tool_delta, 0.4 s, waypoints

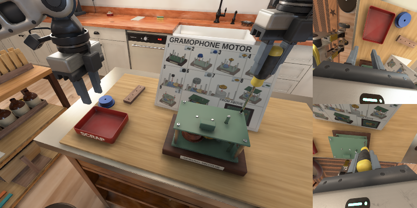R 264 168 326, 0 100 0, 100 0 1, 29. L -170 233 309, 1 100 0, 30 0 96, 38. Base. Head 18 41. Camera 456, 0 66 76, 100 0 0

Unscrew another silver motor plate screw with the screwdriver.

R500501493500500533490 L500500500 B500500500
